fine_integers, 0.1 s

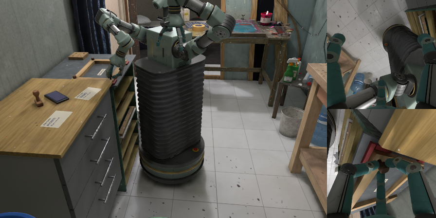R 453 -21 969, 32 -35 -88, 61 -63 47, 17, tips 0 -14 144, 16 7 145, -16 7 145. L 274 360 1210, 0 0 -100, 68 -74 0, 142, tips 0 82 147, 71 -41 147, -71 -41 147. Base. Camera 1113 1346 1599, -53 -68 -51, -78 62 -2
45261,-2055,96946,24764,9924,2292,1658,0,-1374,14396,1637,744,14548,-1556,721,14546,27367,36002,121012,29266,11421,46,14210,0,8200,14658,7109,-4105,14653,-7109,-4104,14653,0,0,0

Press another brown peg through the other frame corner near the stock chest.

45225,-2119,96725,24765,9926,2293,1611,0,-1474,14396,1737,744,14548,-1656,821,14546,27382,36001,121007,29269,11421,57,14210,0,8201,14657,7110,-4105,14652,-7109,-4104,14653,8,-1,0
